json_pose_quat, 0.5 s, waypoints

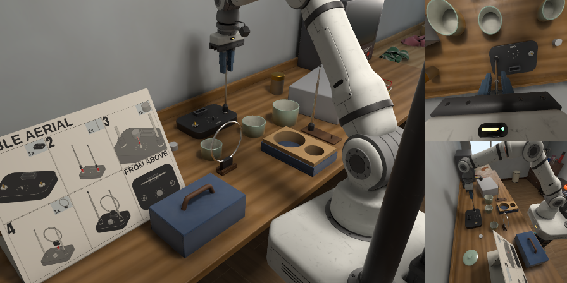R 693 -75 194, 1 0 -100, -10 99 0, 21. Camera -292 651 652, 71 -48 -52, -56 -83 0
{"arm": {"position": [0.693, -0.075, 0.194], "rotation": [0.004, -0.050, 0.999, -0.001], "gripper": 0.021}}

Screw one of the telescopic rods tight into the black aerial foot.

{"arm": {"rotation": [0.002, -0.564, 0.826, -0.002]}}
